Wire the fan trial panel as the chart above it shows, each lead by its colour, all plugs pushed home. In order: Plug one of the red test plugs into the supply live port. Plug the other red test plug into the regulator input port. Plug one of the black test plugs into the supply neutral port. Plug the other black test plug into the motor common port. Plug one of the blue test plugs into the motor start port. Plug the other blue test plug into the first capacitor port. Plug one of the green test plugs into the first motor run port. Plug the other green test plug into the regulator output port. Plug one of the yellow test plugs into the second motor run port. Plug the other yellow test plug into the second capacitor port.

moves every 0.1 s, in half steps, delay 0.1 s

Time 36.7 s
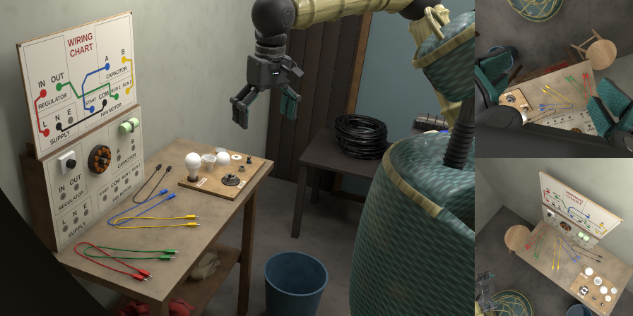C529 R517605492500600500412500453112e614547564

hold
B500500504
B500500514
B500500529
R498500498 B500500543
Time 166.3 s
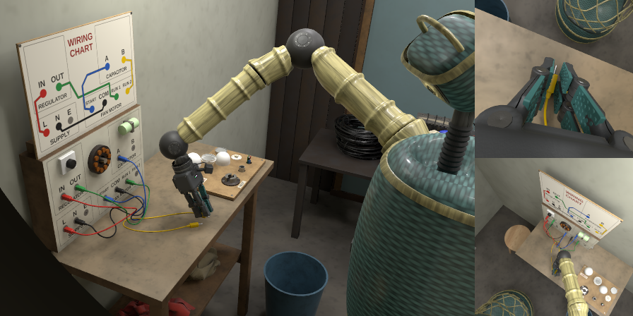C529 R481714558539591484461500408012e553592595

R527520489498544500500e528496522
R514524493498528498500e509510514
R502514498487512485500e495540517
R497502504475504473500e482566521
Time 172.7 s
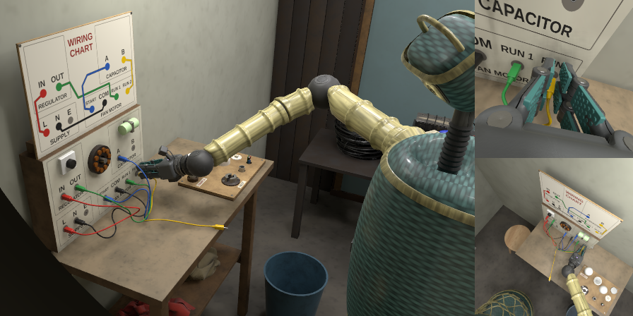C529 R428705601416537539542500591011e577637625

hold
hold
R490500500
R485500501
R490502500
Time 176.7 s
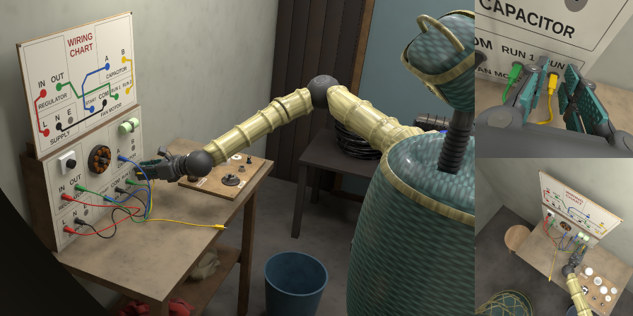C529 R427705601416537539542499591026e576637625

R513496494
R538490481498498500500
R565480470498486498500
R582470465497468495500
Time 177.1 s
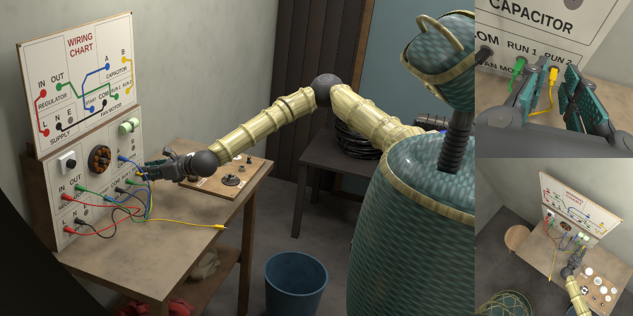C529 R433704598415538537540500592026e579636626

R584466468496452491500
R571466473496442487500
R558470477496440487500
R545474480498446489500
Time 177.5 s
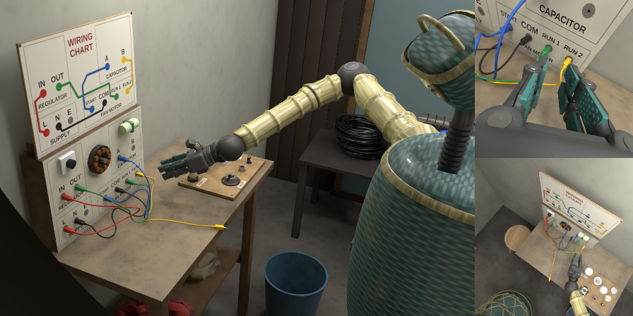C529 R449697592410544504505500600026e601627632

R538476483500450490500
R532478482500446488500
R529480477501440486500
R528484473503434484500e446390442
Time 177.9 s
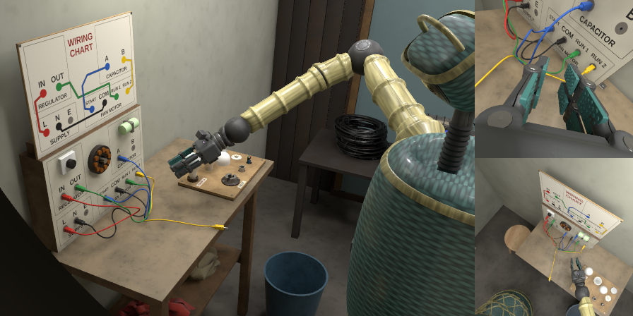C529 R458692587419551469465502594026e607607629

R526488471507430485500
R523494468509428484524
R516500460511426486500
R509502455513426488500
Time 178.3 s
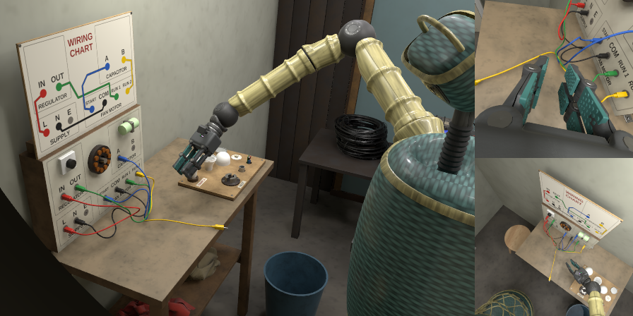C529 R463690581450560438424503565034e594589618

R507506454514426489500
R509510453514426491500
R512512451513426494500e408510451
R515512454513426496500e419510454
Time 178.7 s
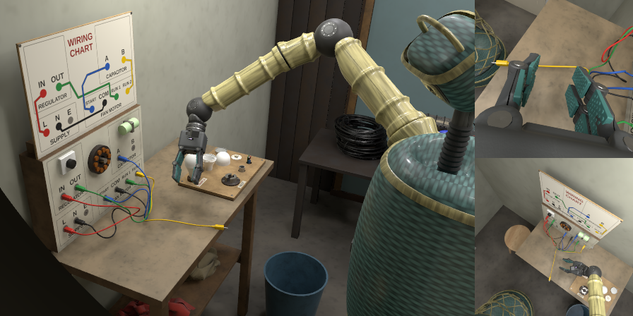C529 R466692570492569428401505515050e574587607

R523512456512426500500e428506453
R529514457512426502500e438502453
R535514458509426504500
R540516461507426505500
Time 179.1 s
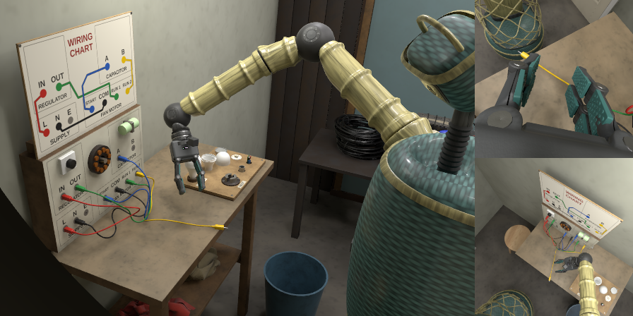C529 R471695561528576441408504462050e559589598

R548518465503428505500
R551520467501428506500e475494473
R551524471501428506500e480494476
R548530475501432506500e478494475
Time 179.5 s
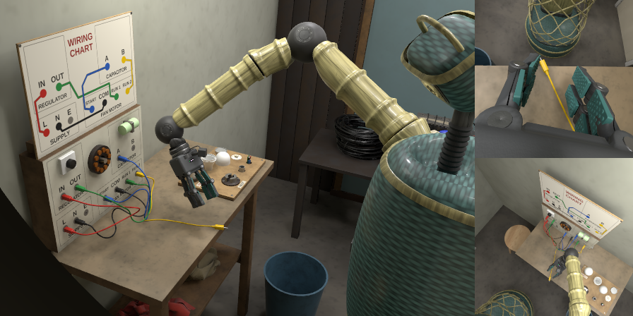C529 R482700554551579465441502419050e552587590

R543540480499436506500e478498477
R533544486499446506500e479504482
R522542492501462504500e484508487
R513532498502476502500
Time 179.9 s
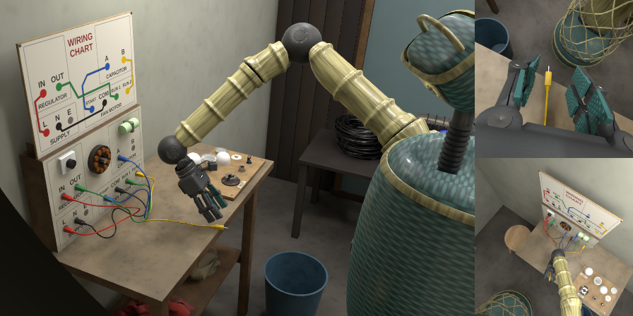C529 R491709550557581489482500402050e547587586

R506516499
R500504500500498502500
hold
R500498500500500500500
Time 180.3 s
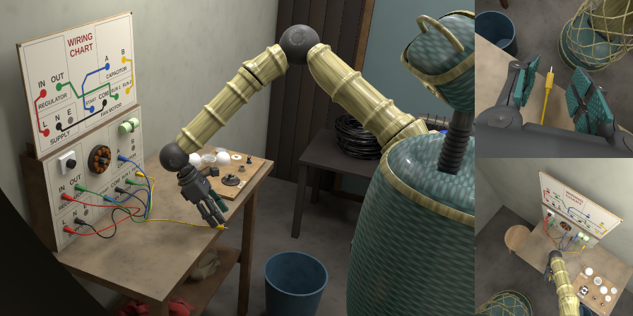C529 R492712550557582494489500401050e546588585

R500504498500498500476
R500520500500492500500
R502532500500488500500
R502528500500492500500
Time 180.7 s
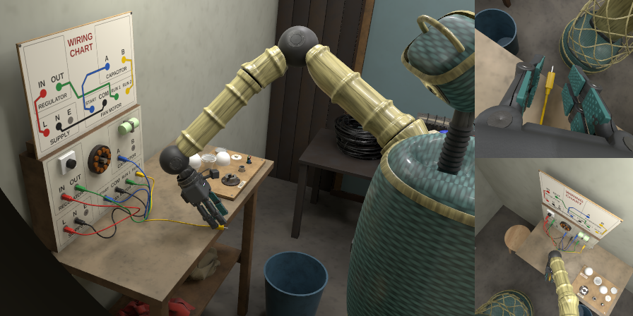C529 R492715550557582496493500400028e545589584

R504516501
hold
hold
R500500498500500500485
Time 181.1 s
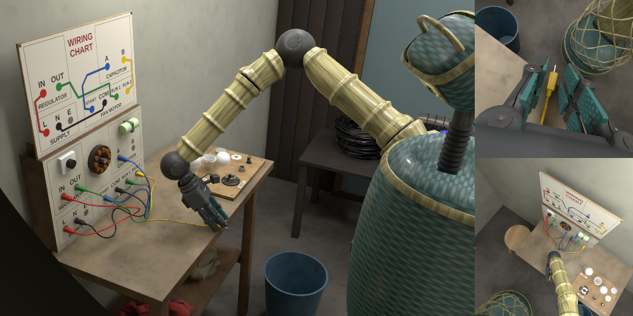C529 R492718550557582497496500400026e543591584

hold
hold
hold
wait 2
R495488497500516500500
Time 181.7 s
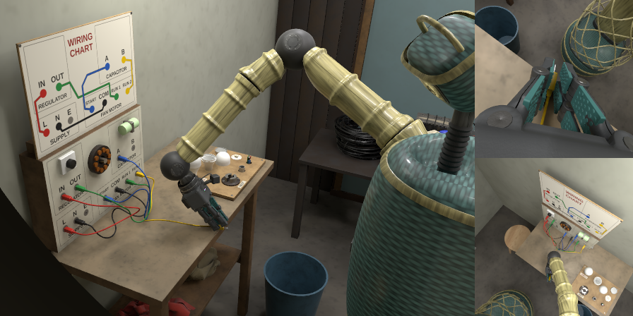C529 R492718550557582497496500400012e543591584

R487476493500536500500e515496515
R484476489502554500500e524498525
R481486482500568500500e527500530
R480492480500574500500e529500530
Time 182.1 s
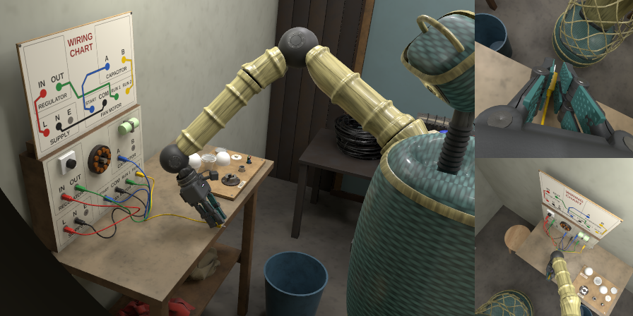C529 R490715548555582484471500404012e546590587

R478494479500576500500e535496531
R478496477500576500500
R478498479500578500500
R478500479500578502500
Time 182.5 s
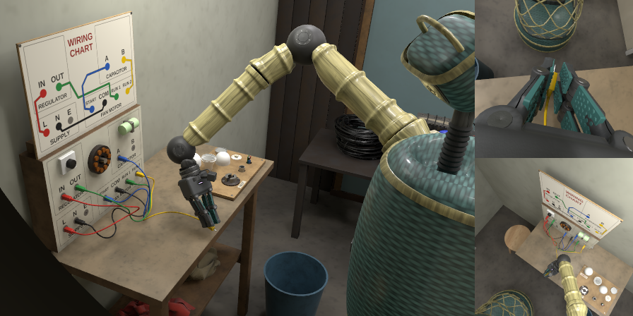C529 R485713544538582457424501435012e552589592

R477500481500576502500e542482525
R477502483500576502500
R479506484500576502500
R479508484500572502500
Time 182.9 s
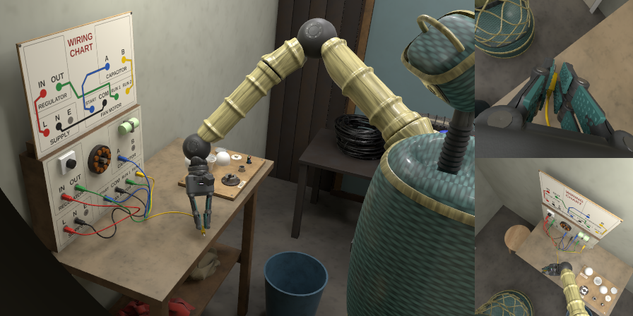C529 R480714540508582443401500487012e560585597

R482512486500564500500
R488518489500550500500
R493520493498534502500
R498512498482518509500e533552560
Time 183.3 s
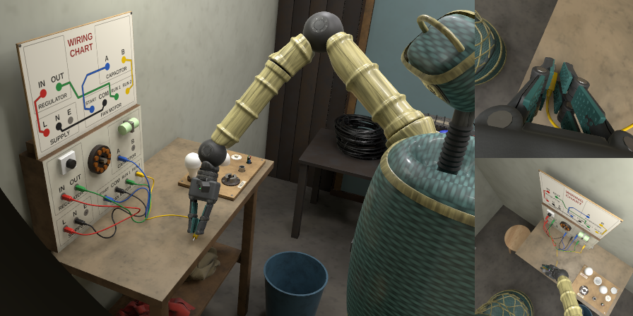C529 R476716537481582446406501534012e563580596

R504504503464506517500e563598604
R506502511451500523500e577628617
R504500511446498524500e575646607
R502504509451500523500e572648590
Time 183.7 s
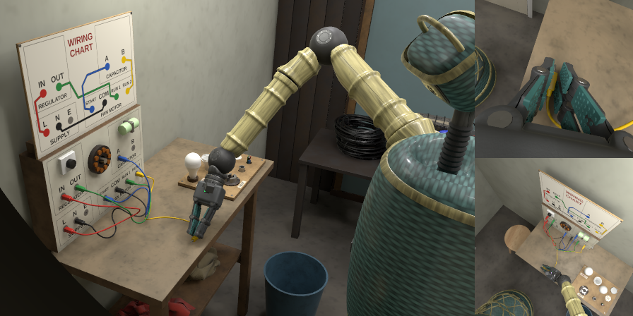C529 R476718538469565431409500541012e573598613

R504506509459500520500e559632565
R505506507475500511500e536584536
R502506502491500504507
hold
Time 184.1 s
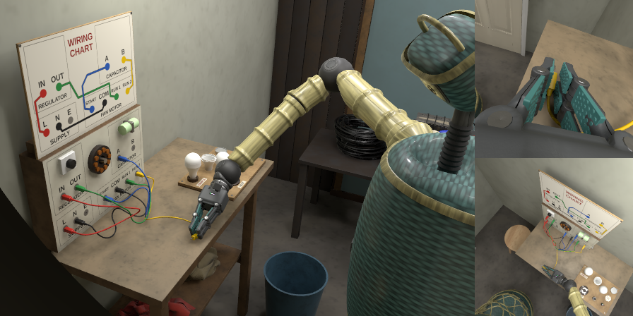C529 R477718539462537415409500541012e585623627

R502506498502500498500
hold
R502506498502500500490
R502506498502500500490
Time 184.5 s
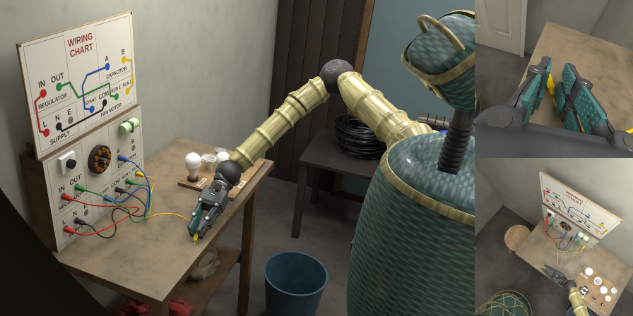C529 R477718540462537415409500541019e586624627

R502506498500498498491
R500506500500498498494
R500506500502500500494
R500506498502500500494
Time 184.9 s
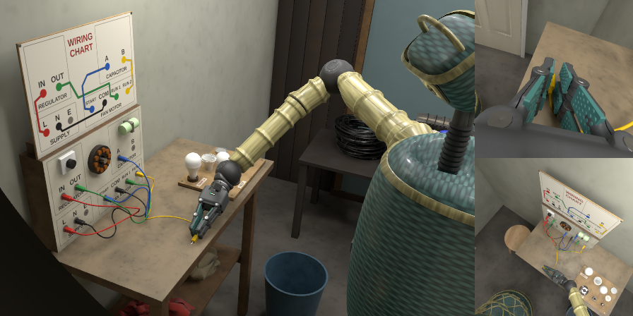C529 R477718539462537415409501541012e586624627

hold
hold
R504480511502506500500
R503454525502516500500
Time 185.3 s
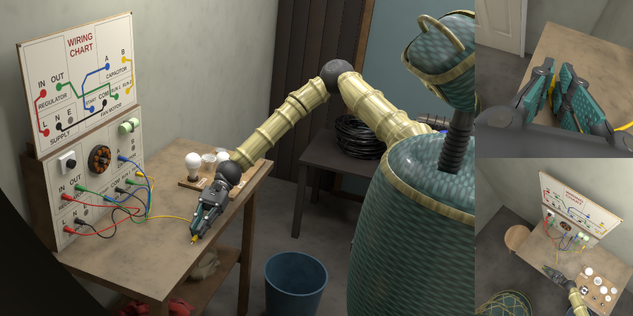C529 R477718539462537415409500541011e586624627

R493434544500530500500
R479430555500544500500
R467436563500552500500
R463442564500556502500
